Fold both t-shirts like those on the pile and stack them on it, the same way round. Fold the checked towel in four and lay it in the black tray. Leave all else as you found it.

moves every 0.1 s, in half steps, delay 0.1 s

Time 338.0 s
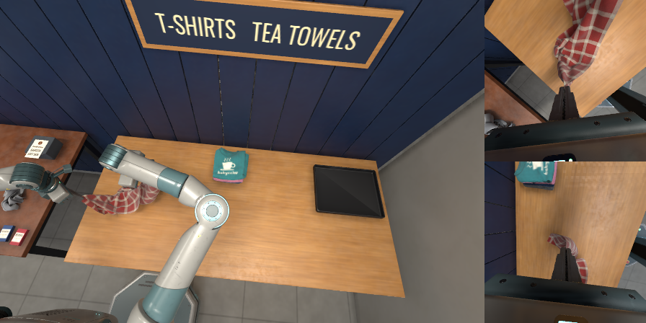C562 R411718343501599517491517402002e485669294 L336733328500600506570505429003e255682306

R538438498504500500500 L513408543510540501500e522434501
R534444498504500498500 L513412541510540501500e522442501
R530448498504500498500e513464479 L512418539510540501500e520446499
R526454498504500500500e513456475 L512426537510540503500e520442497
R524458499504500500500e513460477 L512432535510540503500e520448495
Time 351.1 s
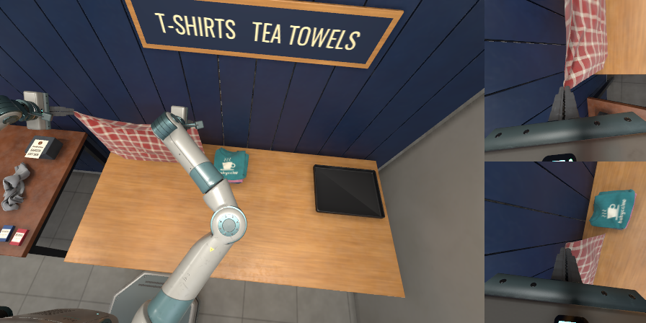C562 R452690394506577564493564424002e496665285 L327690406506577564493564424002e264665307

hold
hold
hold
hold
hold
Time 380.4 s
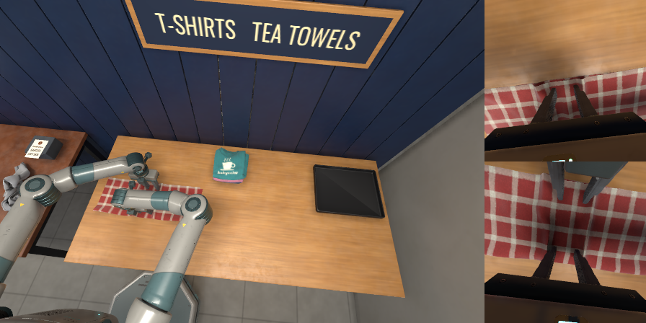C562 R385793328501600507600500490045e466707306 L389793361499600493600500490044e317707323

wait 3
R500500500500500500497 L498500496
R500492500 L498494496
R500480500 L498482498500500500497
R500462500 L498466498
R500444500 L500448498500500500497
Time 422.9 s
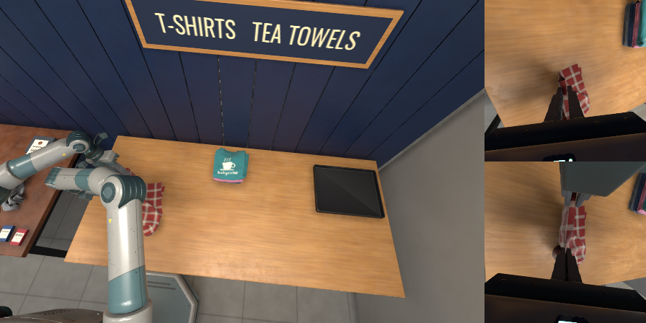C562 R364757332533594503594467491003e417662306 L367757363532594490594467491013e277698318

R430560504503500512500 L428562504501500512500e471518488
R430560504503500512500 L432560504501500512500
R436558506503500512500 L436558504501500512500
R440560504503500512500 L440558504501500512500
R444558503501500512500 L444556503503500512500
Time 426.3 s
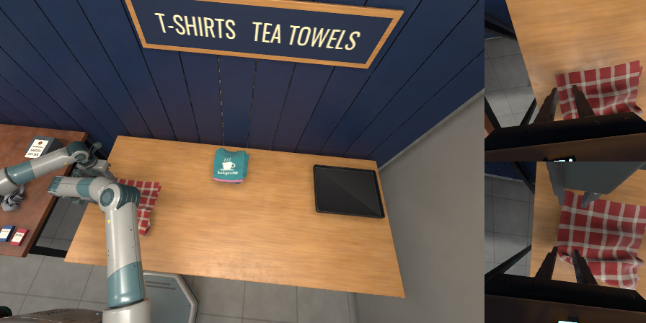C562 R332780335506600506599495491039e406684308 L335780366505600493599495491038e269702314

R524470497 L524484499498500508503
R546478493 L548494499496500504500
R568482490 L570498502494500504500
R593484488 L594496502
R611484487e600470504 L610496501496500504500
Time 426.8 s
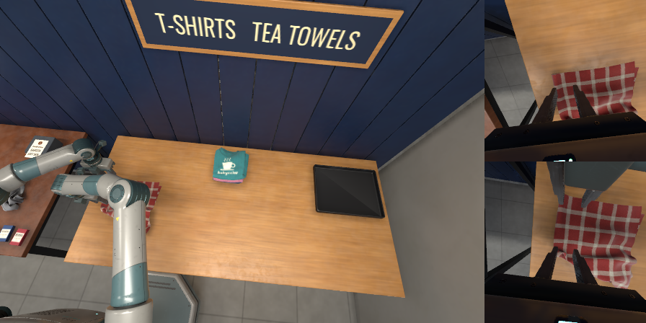C562 R340774335500600507600500491039e420678310 L343777366498600491600501491041e281700319

R623484484 L620496501496500502500
R631486482 L624498500496500502500
R635488482 L622498501496500502500
R635492484 L616498501496500502500
R631494484 L604498500496500502500
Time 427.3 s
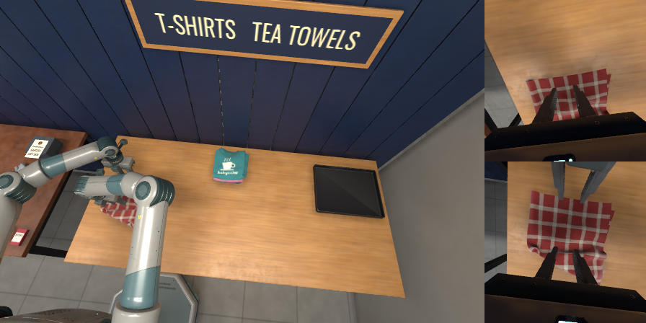C562 R362772332500600507600501491039e439673309 L364776367497599488600502491041e300701323

R623494486e609488477 L588498499496500502500
R611496487500500500500e601490474 L570502498
R602498490e594494472 L556506497
R596500494500500502500e592502470 L546516497
R596500500e588504469 L542522497
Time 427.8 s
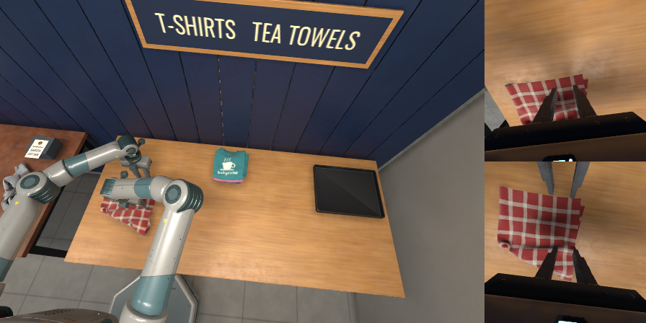C562 R388771330499600508600501491039e466670303 L383777367495599485599504491041e322702323

R594500504500500502500e586506467 L538530498
R593502506e584508465 L534536498
R591504506500500502500e578514465 L528542496
R587506509500500502500e572514466 L522542497
R560504506 L512530497
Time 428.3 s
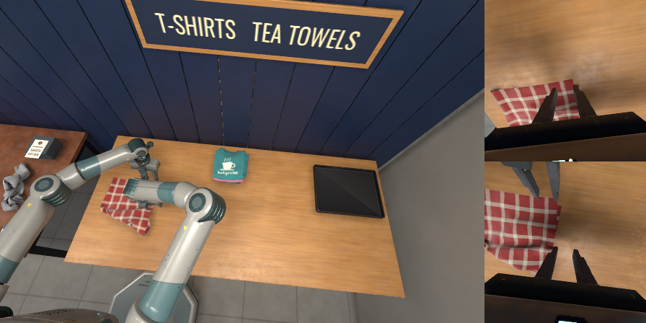C562 R406772331498600508600503491039e480670297 L390783367495599485599504491041e329705322

hold
R510498499 L500504496
hold
hold
hold
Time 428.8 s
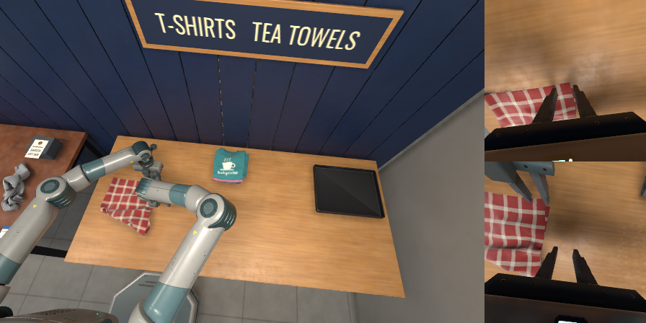C562 R414772332497600508600504491039e486671294 L392787367495599485599504491041e331708321

hold
R498498498 L498498498
R496498498 L496498498
hold
R496498498 L496498496
hold
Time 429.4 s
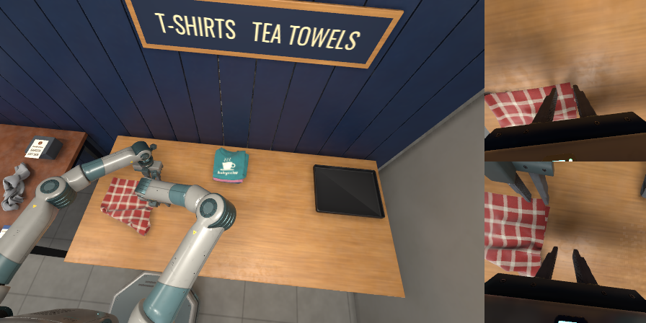C562 R414772332497600508600504491039e486671294 L392787367495599485599504491041e331708321

hold
hold
L496508498
L496520500
L496528500
L496526500
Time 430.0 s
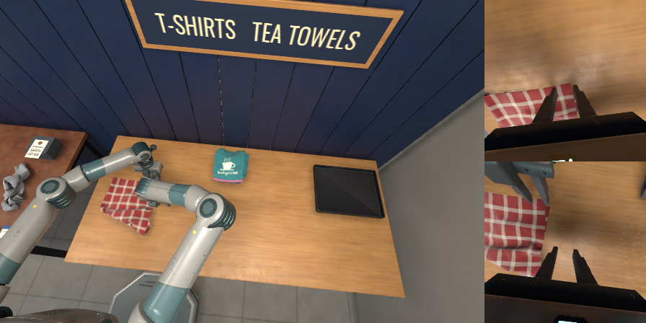C562 R413772332497600508600504491039e486671294 L391790367495599485599503491041e332709321

L496518500
R498498498 L496512498
hold
hold
hold
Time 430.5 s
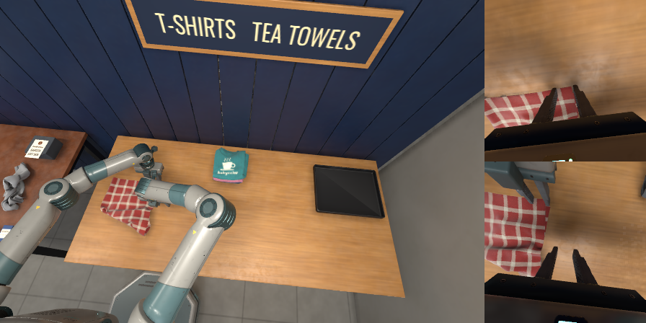C562 R413773332497600508600504491039e486671294 L391793368495599485599503490041e332711321

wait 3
L496500498
hold
hold
L494500498
L492500498500500500495
L490500499
L490500499500500500492
L490500499
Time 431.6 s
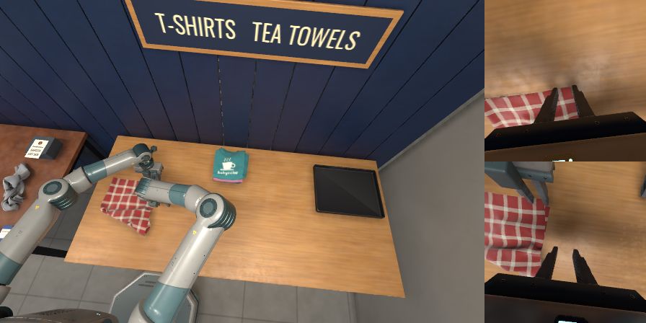C562 R413773332497600508600504491039e486671294 L390793368496599485599503490029e331711321

L490500499500500502497
L488500497
L488500497500500502493
L488500497500500500500
L490500499500500500496
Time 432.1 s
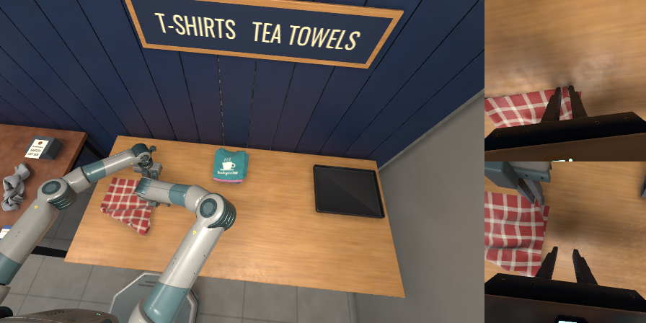C562 R413773332497600508600504491039e486671294 L389793368495599485599504490020e330711321

L490500499
L492500498
L492500498500500500496
hold
hold
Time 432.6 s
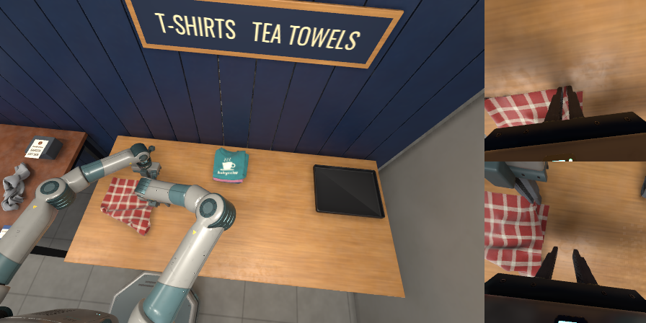C562 R413772332497600508600504491039e486671294 L388793368495599485599503490013e329711321

hold
L498500496500500500494
L498500496500500500494
L500500496500500500495
hold
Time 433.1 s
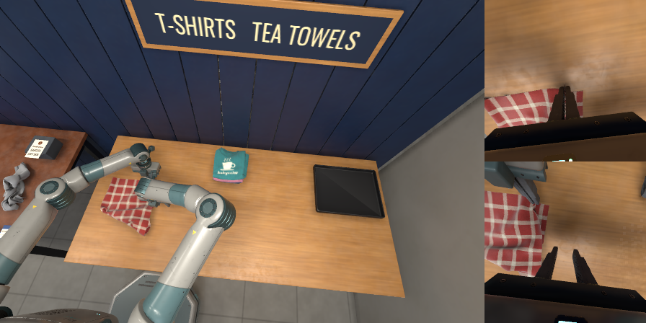C562 R413773332497600508600504491039e486671294 L387793368495599485599504490002e329711321

hold
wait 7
L498486496
L496470496
L492454496
R498498498 L488446497
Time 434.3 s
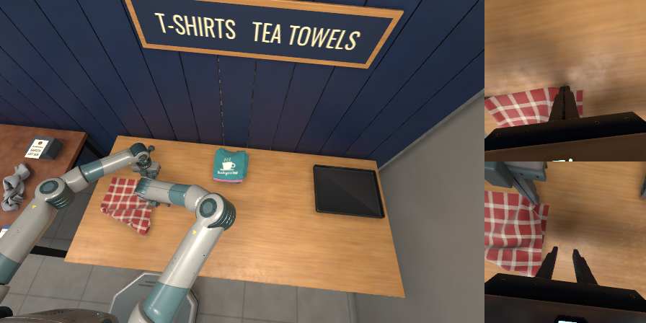C562 R413773332497600508600504491039e486671294 L387791368495599485599504490002e327709322

L478438495502500498500
R498498500 L468432496504500498500
L450422497506500496500
R498498502 L438416496506500496500
R496500508 L424414495506500496500
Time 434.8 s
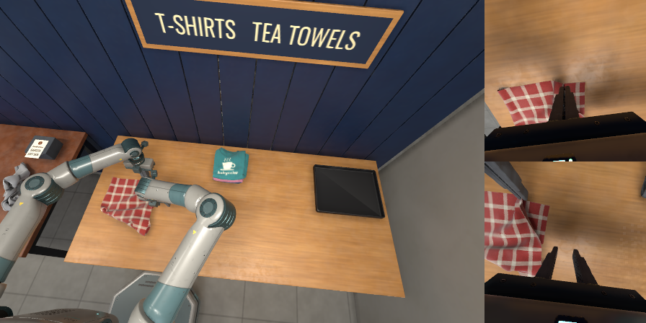C562 R413773333497600508600504491039e486671294 L381778368496599488600503490002e315701324

R493500516 L416416495506500496500
R486504531 L414424495506500496500
R481506543 L414436495506500496500
R473508558 L412450495
R470510564 L410460496502500500500
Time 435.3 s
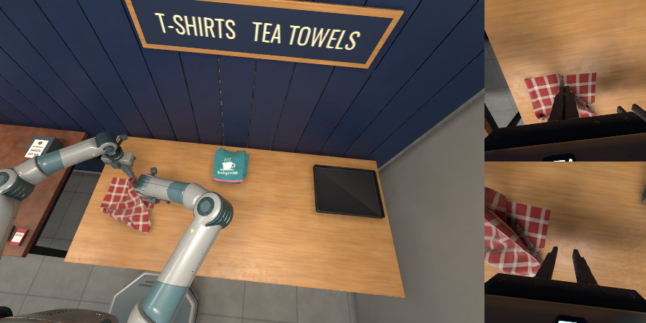C562 R412773337497600507600504491039e483673296 L367764367499600492600500491002e298694323

R468512566 L404468496e425480483
R468514566 L400470496e423480479
R468516560 L396474496
R469516552 L397476494
R471516542 L406480496
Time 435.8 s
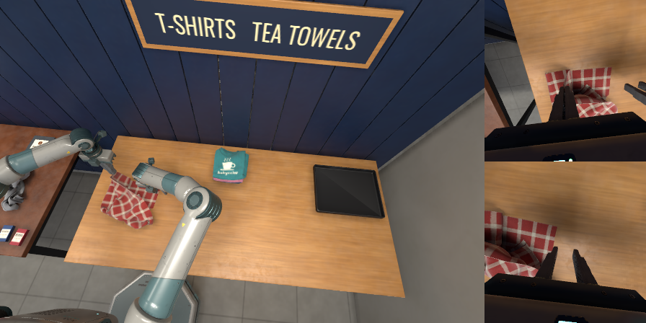C562 R405776352497600507600504491039e472678303 L345757367500600493600500491002e277689318

R474518532 L418482497
R476520526 L438486496
R477524523 L456490497
R477528521 L476494495
R479530519 L490496497
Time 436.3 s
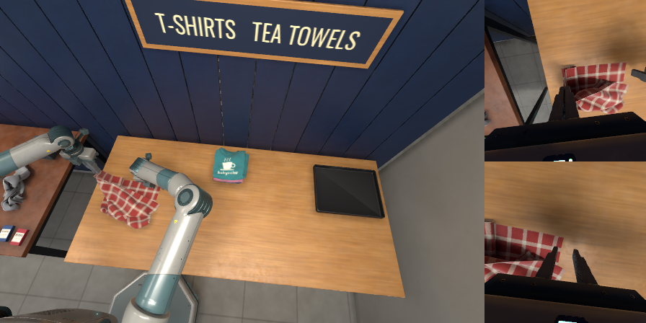C562 R399781358497600507600503491039e465683306 L331754367500600493600500491002e267688314

R479532515
R481532509
R486522505
R492512502
hold
